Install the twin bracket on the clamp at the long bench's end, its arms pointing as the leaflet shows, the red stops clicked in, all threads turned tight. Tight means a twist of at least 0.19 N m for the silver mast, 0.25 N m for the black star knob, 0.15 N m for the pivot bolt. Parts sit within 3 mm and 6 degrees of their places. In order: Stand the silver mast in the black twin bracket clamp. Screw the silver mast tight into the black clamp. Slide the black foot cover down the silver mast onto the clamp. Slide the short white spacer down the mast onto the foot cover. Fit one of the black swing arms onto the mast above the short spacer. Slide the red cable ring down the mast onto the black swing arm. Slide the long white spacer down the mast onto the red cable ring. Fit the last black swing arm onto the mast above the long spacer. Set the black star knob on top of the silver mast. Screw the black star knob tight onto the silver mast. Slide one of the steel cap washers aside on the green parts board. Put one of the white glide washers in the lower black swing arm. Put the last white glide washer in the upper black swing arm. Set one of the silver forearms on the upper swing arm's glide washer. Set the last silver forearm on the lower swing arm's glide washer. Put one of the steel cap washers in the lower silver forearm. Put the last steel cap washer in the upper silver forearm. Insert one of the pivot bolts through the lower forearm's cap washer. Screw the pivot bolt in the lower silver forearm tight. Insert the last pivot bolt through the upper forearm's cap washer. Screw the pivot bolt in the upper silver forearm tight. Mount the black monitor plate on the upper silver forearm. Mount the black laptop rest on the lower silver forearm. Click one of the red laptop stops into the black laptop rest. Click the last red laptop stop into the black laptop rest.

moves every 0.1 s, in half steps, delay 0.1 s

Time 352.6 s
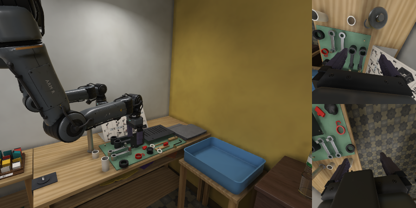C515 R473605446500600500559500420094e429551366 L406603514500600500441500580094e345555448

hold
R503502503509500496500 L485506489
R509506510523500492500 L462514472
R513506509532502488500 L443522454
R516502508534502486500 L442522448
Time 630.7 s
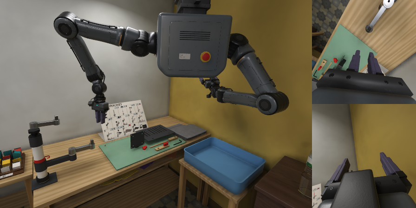C515 R597526557490461592599494508094e630543421 L417597484498600497409500542026e397465451

L596528540500492498500
L596528540500492498500
L595530543502492500500
L595530543502492500500
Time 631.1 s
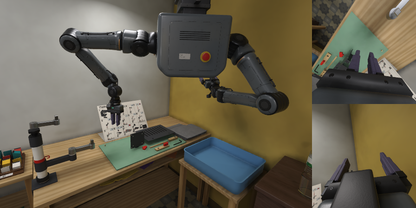C515 R597526557490461592599494508094e630543421 L441604494499600497406500535026e394486469

L593530543500492500500e520590592
L592530547500492500500e533588599
L592532549500492500500
L592532547500492500500
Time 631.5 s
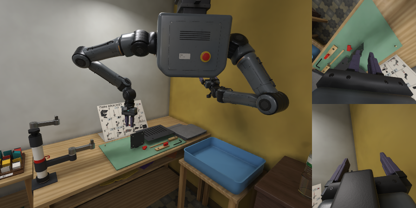C515 R597526557490461592599494508094e630543421 L459610503499600498405500530026e398500484

L590532548500492500500
L589534550500494500500
L589534550502496500500
L591534550e579552569
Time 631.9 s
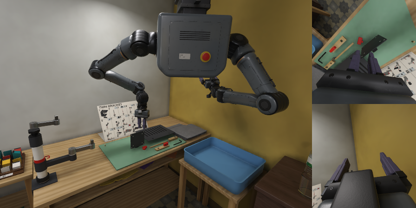C515 R597526557490461592599494508094e630543421 L479618513499600498403500525026e412518503

L589534550e584546564
L589534552e586542555
L589534550e586538549
L589534552e589534542
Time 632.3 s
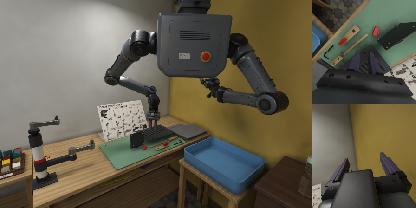C515 R597526557490461592599494508094e630543421 L502626525499600499403500524026e436531519

L589532552502500500500e589528536
L589534550e592524531
L589534550e593520527
L589534552e598516521
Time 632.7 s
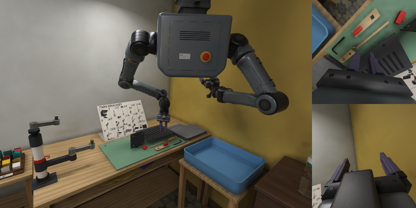C515 R597526557490461592599494508094e630543421 L519633535500600499403500524026e451535525

L587532551501500498500e599510517
L581530546
L568526541502500500500
L541516525
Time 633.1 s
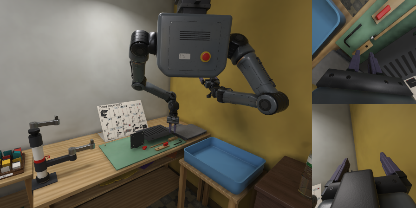C515 R597526557490461592599494508094e630543421 L540641547501600500403501524026e478538529

hold
hold
hold
hold
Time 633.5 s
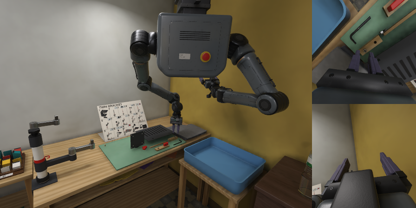C515 R597527557490461592599494508094e630543421 L544642549500600500403500524026e480538529

hold
hold
L497520503
L495538503
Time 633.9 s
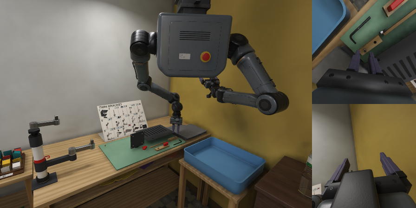C515 R597526557490461592599494508094e631543421 L544643549501600500403501524026e480538529

L498538500500498502500
L500530500
L502522500500500500500
L498516500
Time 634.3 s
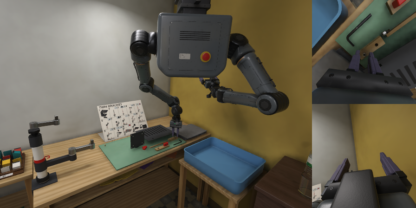C515 R597526557490461592599494508094e631543421 L543651550500600500403500523026e485541526

L500508502
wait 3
L498500500500500500474
hold
L500500500
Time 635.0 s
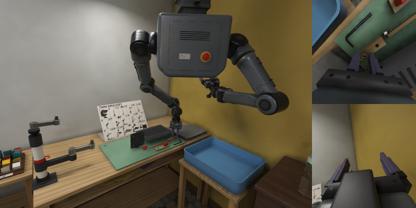C515 R597526557490461592599494508094e631543421 L543652550500600500403500523026e485541526

hold
hold
hold
hold
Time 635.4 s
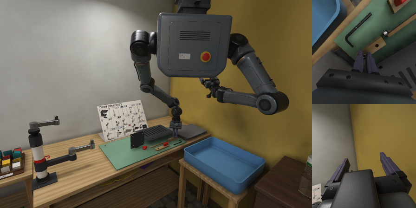C515 R597526557490461592599494508094e631543421 L543652550500600500403500523012e485541526

hold
L500474500
L493448498e464484519
L467442492e437482520
L439450480e414486509
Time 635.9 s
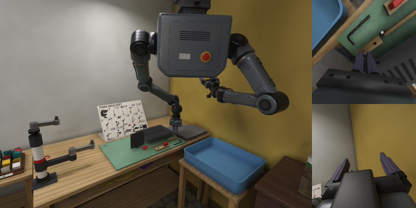C515 R597526557490461591599494508094e631543421 L542645549500600501403500523011e481539528

L417456473e399486498
L406462470e392484489
L404466468e393480483
L401466467e398476478
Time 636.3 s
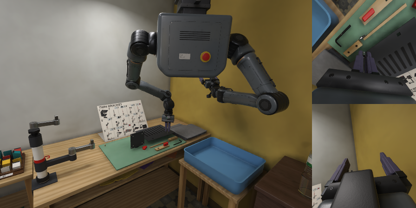C515 R597527557490461592599494508094e631543421 L521634543500600500403500523011e454535527

L402464469e401470473
L404464468e403468466
L404466468e406462461
L404466468e409458456
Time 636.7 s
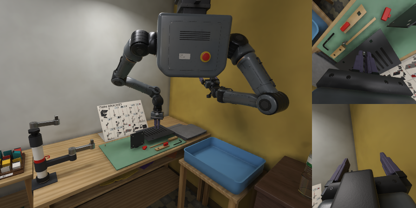C515 R597526557490461592599494508094e631543421 L499626536500600500403500523011e433527520

L404466468e411454450
L403466466e416450444
L403468466
L405468464
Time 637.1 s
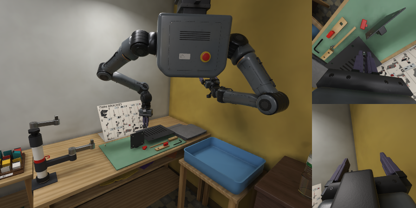C515 R597526557490461592599494508094e631543421 L480620530500600500403500523011e418519511

L406470459
L407474455
L408476451
L409478446
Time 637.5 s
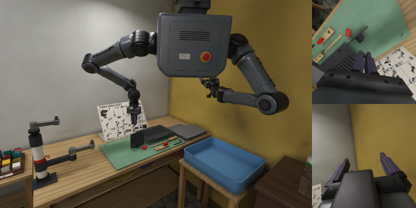C515 R597526557490461592599494508094e631543421 L459613521500600500403500523011e403507495

L410482442
L413484439
L414488437
L416490434
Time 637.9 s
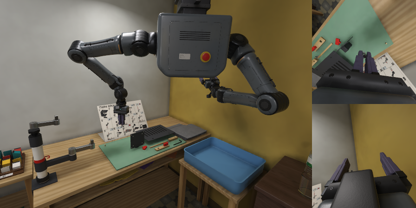C515 R597526557490461592599494508094e631543421 L439609508500600500403500523011e395491476

L419492429
L420494427
L420496427e507446443
L422498426e508450451
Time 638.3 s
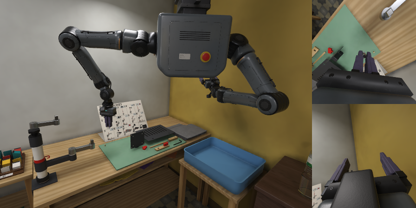C515 R597526557490461592599494508094e631543421 L421608492500600500403500523011e394477461

L422500426
L422502425
L424506426
L426510424
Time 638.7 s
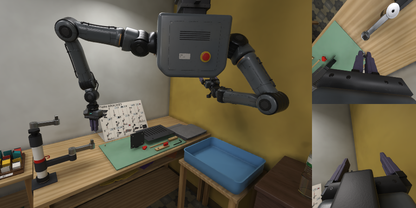C515 R597527557490461592599494508094e631543421 L404608476500600500403500523011e396467453

L428518423
L430526426
L443528436
L457524449500500500500
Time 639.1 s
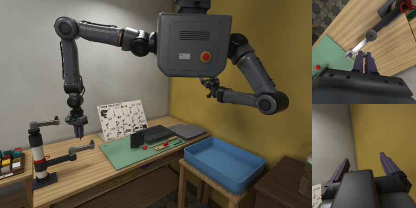C515 R597526557490461592599494508094e631543421 L388612460500600500403500523011e396467452

L476516471
hold
L500500500
hold
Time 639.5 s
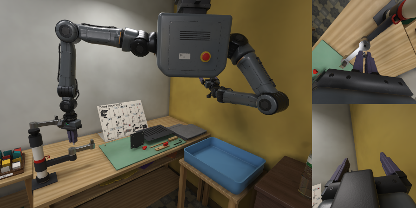C515 R597526557490461592599494508094e631543421 L384615455500600500403500524011e395470454

hold
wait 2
L496504484
L494510468
L496512474
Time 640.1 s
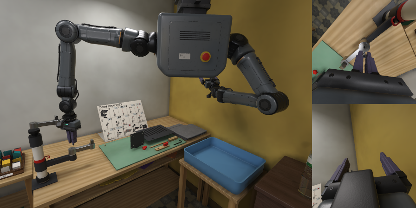C515 R597526557490461592599494508094e631543421 L383616452500600500403500523011e395471454

L500510492
L502508500
L500506500
L498506500
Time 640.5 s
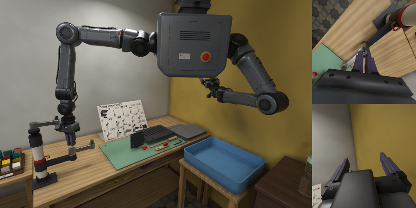C515 R597526557490461592599494508094e631543421 L383618450500600500403500523011e395473456

hold
L500504500
hold
L500502500
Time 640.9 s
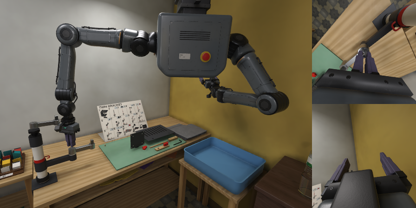C515 R597526557490461592599494508094e631543421 L383619450500600500403500523011e395474456

L500502500
L500504500
L500506500
hold
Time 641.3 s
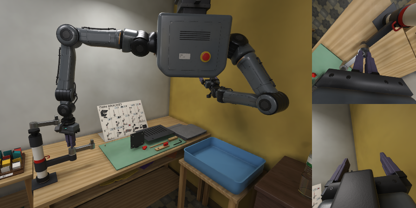C515 R597526557490461592599494508094e631543421 L383620450500600500403500523011e395475457

hold
hold
L500506500
L500512500500508500500
L500508500500544500500
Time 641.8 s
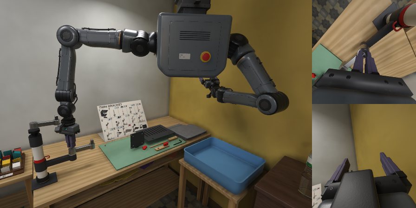C515 R597526557490461592599494508094e631543421 L383621450500600500403500524011e394476457

L500502500500584500500
L500500500500604500500
L500500500500608500500
L500500500500608500500
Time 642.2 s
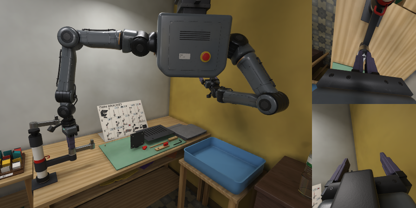C515 R597526557490461592599494508094e631543421 L383621450500600500436500577011e394477459

L502500500500608500500
L502500500500606500500
L502500500502606500500
L502500500502608500500
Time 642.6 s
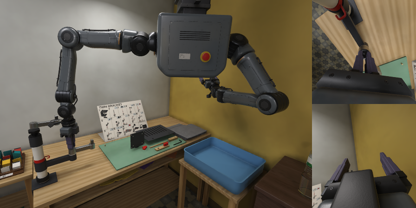C515 R597526557490461592599494508094e631543421 L383622450500600500522500598012e394477460

L500500500500608500500
L500500500500608500500
L500500500500608500500
L500500498500606500500
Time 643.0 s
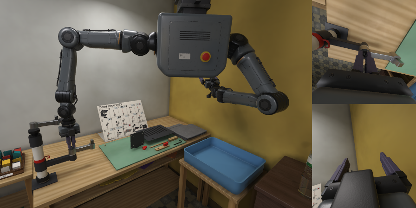C515 R597526557490461592599494508094e631543421 L383622450500600500581500559011e394477461

L500500498500606500500
L500500498500608500500
L500500498500608502500
L500500498500608502500
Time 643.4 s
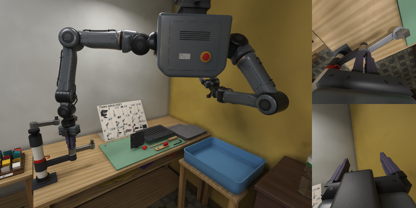C515 R597526557490461592599494508094e631543421 L383622450500600500598500482011e394478462

L500500498500608500510
L500500498500608500500
L498500500500600500500
L498500500498562500500e500498492
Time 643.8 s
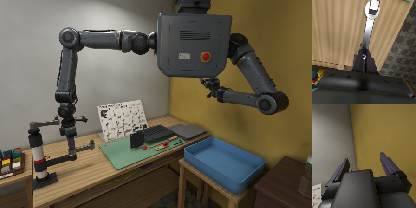C515 R597526557490461592599494508094e631543421 L383622450500600500547500412011e394478463

hold
hold
L501500498500500500500
hold
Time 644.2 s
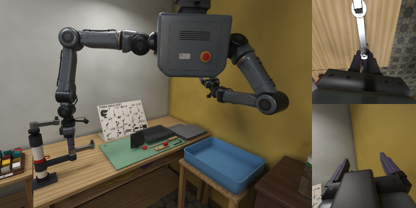C515 R597526557490461592599494508094e631543421 L383622450500600500538500408021e394478461

hold
hold
L500500500500456500500
L500500500500414500500
L500500500500400500500
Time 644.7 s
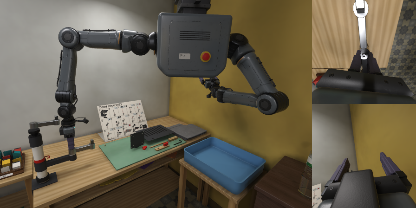C515 R597526557490461592599494508094e631543421 L383622450500600500550500413021e394478461

L500500500500398500500
L500500500500398500500
L500500500500398500500
L500500500500396500500
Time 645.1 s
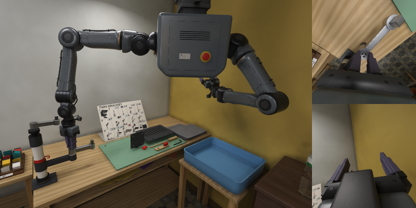C515 R597526557490461592599494508094e631543421 L383622450500600500598500482021e394478461

L500500500500396500500
L500500500500398500500
L500500500500398500500
L500500500500398500500
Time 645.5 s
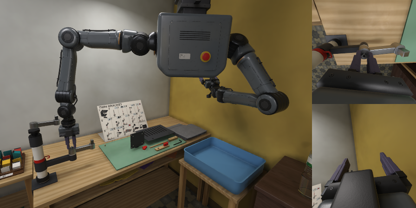C515 R597526557490461592599494508094e631543421 L383622450500600500588500548021e394478461

L500500500500398500500
L500500500500398500500
L500500500500398500500
L500500500500398500500
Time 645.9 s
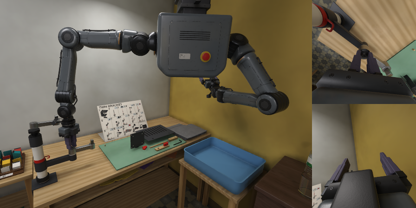C515 R597526557490461592599494508094e631543421 L383622450500600500519500598021e394478461

L500500500500398500500e500498492
L500500500500398500500
L500500500500398498500
L500500500500398498500
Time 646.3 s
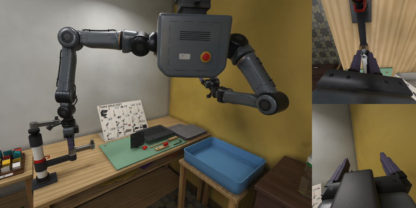C515 R597527557490461592599494508094e631543421 L383622450500600501453499588021e394477460

L500500500500398500500
L500500500500398500500
L500500502500398500500
L500500500500398500500
